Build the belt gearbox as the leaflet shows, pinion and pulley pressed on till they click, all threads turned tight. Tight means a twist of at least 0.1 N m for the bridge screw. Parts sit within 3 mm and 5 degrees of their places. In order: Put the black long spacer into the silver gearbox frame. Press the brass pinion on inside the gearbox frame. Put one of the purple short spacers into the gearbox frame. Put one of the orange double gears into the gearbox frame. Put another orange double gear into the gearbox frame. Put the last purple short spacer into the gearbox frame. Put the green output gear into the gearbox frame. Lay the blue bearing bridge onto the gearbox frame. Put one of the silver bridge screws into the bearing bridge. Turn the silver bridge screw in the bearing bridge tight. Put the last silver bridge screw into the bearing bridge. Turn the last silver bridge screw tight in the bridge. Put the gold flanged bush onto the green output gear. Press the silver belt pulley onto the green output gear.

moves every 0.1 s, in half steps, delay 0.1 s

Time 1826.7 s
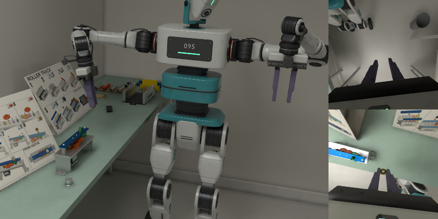C520 R429643641517598498512500599021e402579716 L612609581500600501598500479040e657574632

B501500504
B509500501
B523500500
B538500500
B549500500
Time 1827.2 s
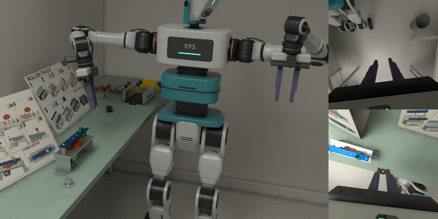C520 R430642636517598497511501599021e400579710 L613609579500600500598500480040e657574629

B553500500
B550500500
B542500500
B528500500
B511500500
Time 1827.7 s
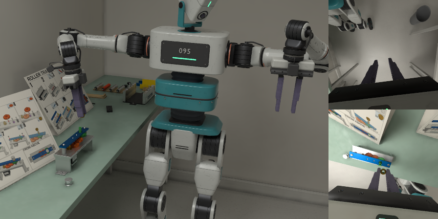C520 R423643609518598498511500599021e394579684 L606609552500600501598500480040e651574603

hold
hold
hold
hold
hold
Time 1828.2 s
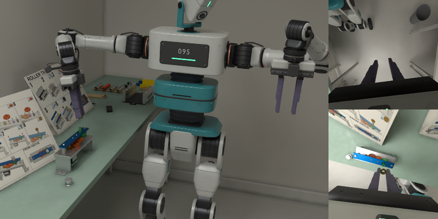C520 R422643607517598498511501599021e393579681 L606609550500600501598500480040e650574601

hold
R497516501
R493530502
R495532502
R497526501
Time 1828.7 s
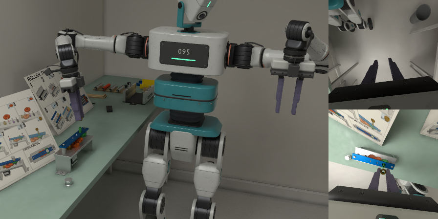C520 R422646607518598498511500599021e393580681 L606609550500600501598500480040e650574600

R500516500
hold
hold
hold
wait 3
R497508501
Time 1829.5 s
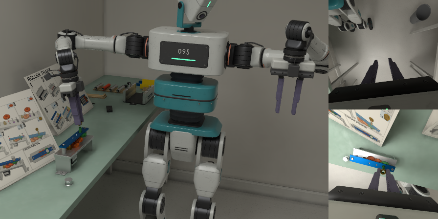C520 R421650607518598498511500599021e393580682 L606609550500600501598500480040e650574600

R495514502
R497514501
R500508500
R502504501
R504502500
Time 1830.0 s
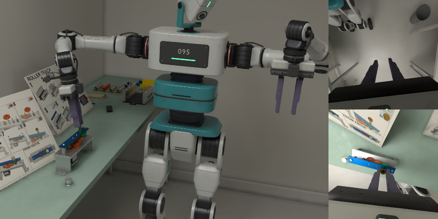C520 R421652607518598498511500599021e393581682 L606609550500600501598500480040e650574600

R506502500
R506502500
R504502500501500503500
R503500499500500504500
R503500499502500507500
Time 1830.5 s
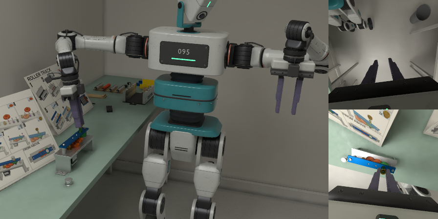C520 R422653607516599498511500599021e393581681 L606609550500600501598500480040e650574600

R503502499500500511500
R501502498499500513500
R498502499502500511500
R498502499502500511500
R497502501501500513500
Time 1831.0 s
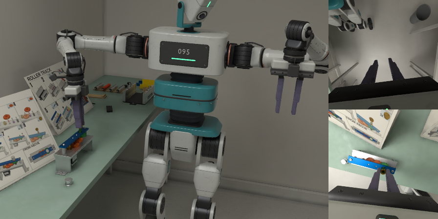C520 R422653607506600499511500599021e393580678 L606609550500600501598500480040e650574600

hold
hold
hold
hold
R500506500
R500510500
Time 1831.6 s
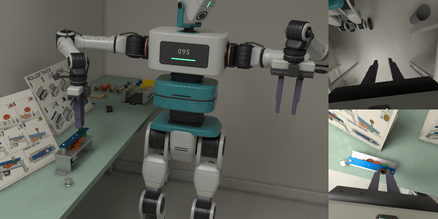C520 R421653607500600500511500599021e393580676 L606609550500600501598500480040e650574600

R500508500
hold
hold
hold
R500510500
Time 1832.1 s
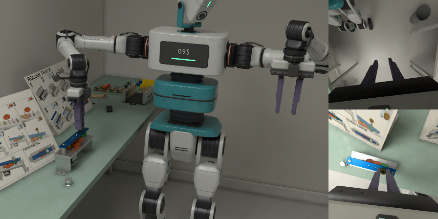C520 R421655607500600500511500599021e393580676 L606609550500600501598500480040e650574600

R500518500
R500518500
R500514500
R500508500
hold
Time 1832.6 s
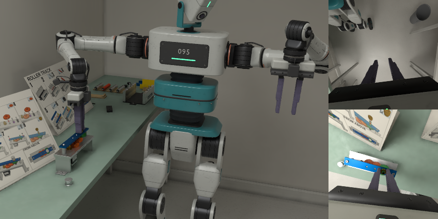C520 R421659607500600500511500599021e393581676 L606609550500600501598500480040e650574600

hold
R500502500500500500510
R500502500500500500508
hold
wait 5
R500482500
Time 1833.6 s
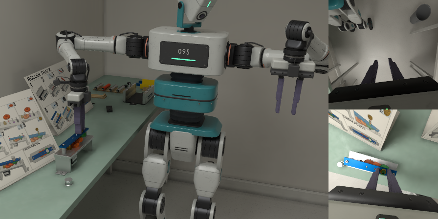C520 R421659607500600500511500599029e393581676 L606609550500600501598500480040e650574600

R501462496500500500519
R512448481500504500500
R523446462500506500500
R538464440502508501500e506470423
R547484422502508501500
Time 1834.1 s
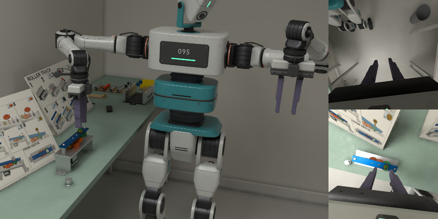C520 R424649603500600499513501599047e393578671 L606609550500600501598500480040e650574600

R547502413500510500500
R539514410498512499500
R520524409498512499500
R503534409498510499500
R485544413498510499500
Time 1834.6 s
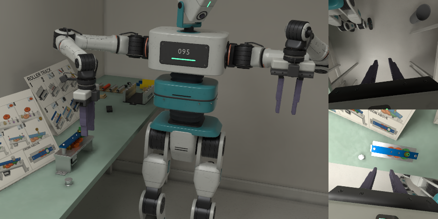C520 R435650579500600501523499597048e400574645 L606609550500600501598500480040e650574600

R470550418497512501500
R459554422497510501500e531522448
R457556428497510501500e535522449
R460558437497508501500
R466554448497506501500
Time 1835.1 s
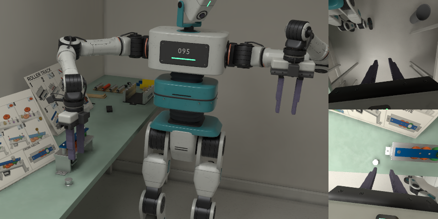C520 R428663556501600501533499594048e409580627 L606609550500600500598500480040e650574600

R477542470497504501500
R489532489
R494518498
R496506500
hold
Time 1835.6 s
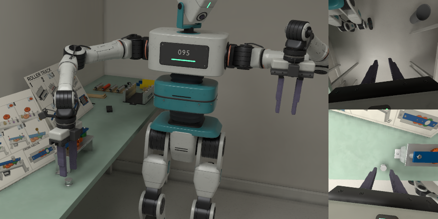C520 R423673549500600500536500593048e415586621 L606609550500600501598500480040e650574600

hold
hold
hold
hold
R500516500
R499532502
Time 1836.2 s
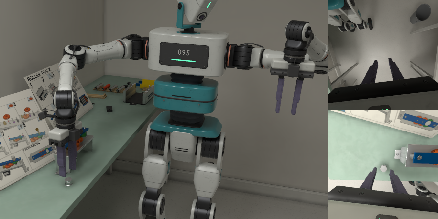C520 R423674549500600500536500593048e415586621 L606609550500600501598500480040e650574600

R501538503
R500536500
R500532500
R500524500
R500514500
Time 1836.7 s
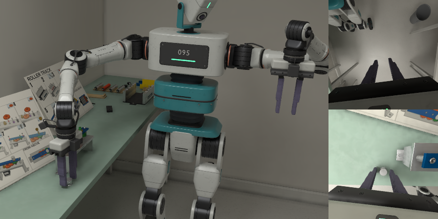C520 R423684549500600500536500593048e416591620 L606609550500600501598500480040e650574600

R500504500
hold
R500500500500500500460
R500500500500500500460
R500500500500500500460
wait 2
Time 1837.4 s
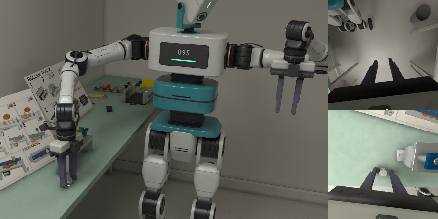C520 R423685549500600500536500593038e416592620 L606609550500600501598500480040e650574600

R500500500500500500472
hold
hold
R502482501
R504462506
R515444527499500497500
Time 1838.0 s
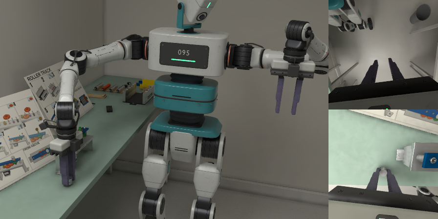C520 R423682550500600500536500593026e416591620 L606609549500600501598500480040e650574600

R527434551500500496500
R534430562500500494500
R536430563498500493500
R534432567499500491500
R531432570501500492500
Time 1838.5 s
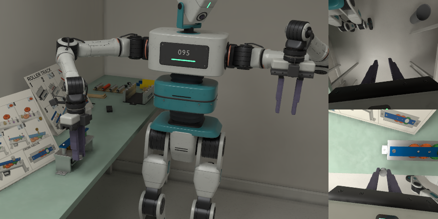C520 R431664564504600497536502593026e405581634 L606609550500600501598500480040e650574600

R522436575501500492500e470474568
R514442580499500491500e470478578
R497454587499502491500
R478464590501500492500
R464478589501500492500
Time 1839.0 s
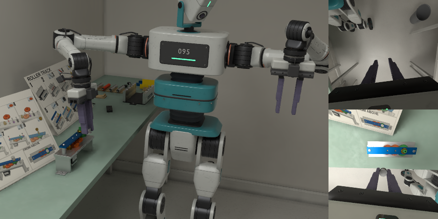C520 R433648586511599495537501593026e396576655 L606609550500600501598500480040e650574600

R452490584500500494500
R453504578500500496500
R460516566500500496500
R475524537
R491524512
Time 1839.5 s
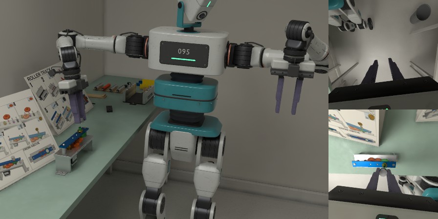C520 R422648607516598493537500593026e393581683 L606609550500600501598500480040e650574600

R497516501
hold
hold
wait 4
R498506499
R496514499
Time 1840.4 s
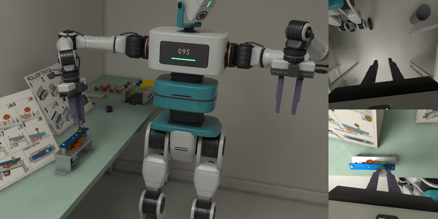C520 R421651607516598494536500593026e394581684 L606609550500600501598500480040e650574600

R498514499
R500508500
R502504501
R504502500
R505504498
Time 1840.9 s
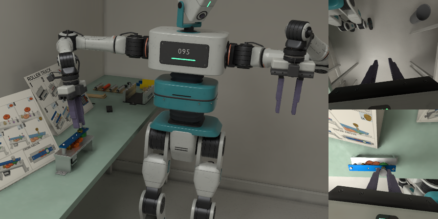C520 R421653607516598494536500593026e393582684 L606609550500600501598500480040e650574600

R505504498
R505504498
R503500497501500503500
R503500497502500507500
R501500496502500511500
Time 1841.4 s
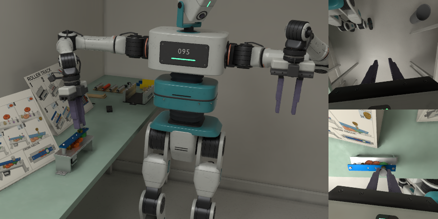C520 R422654607515599495537500593026e393581683 L606609550500600501598500480040e650574600

R501502498504500512500
R498502499504500512500
R498502499504500512500
R498502499505500510500
hold
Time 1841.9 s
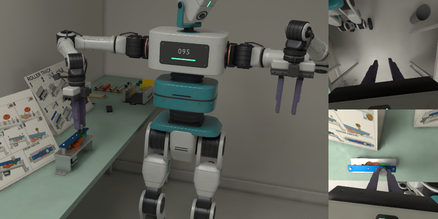C520 R422654607503600498537500593026e393581678 L606609550500600501598500480040e650574600

R500500500501500503500
hold
hold
hold
hold
R499500502
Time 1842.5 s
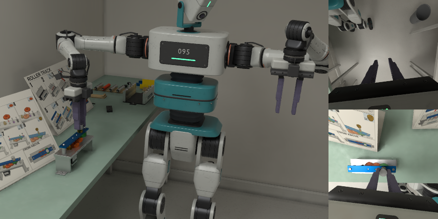C520 R422654607500600500536500593026e393580676 L606609550500600501598500480040e650574600

hold
R501500503
hold
R500500500
hold
